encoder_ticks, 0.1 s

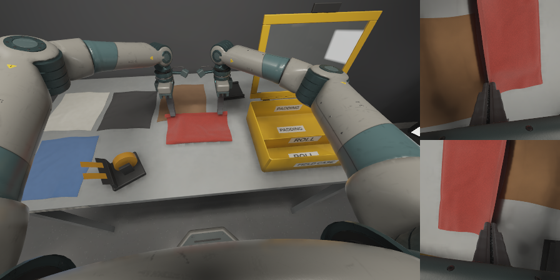R joints 78 20 -83 71 -96 94 -37, 684 -110 905, -14 0 -99, 99 -3 -14, 2. L joints 93 17 -112 68 -73 77 -45, 694 113 904, -14 0 -99, -99 3 14, 2. Torso joints 744. Base. Head -6 54. Camera 130 -7 1459, 58 -6 -82, -10 -100 0
2933,2271,1109,2858,956,3117,1624,2,3101,2238,773,2818,1217,2919,1538,2,744,0,0,2048,1984,2667

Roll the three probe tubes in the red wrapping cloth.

2934,2268,1109,2850,956,3117,1620,4,3100,2236,773,2813,1217,2920,1535,0,744,0,0,2048,1983,2667
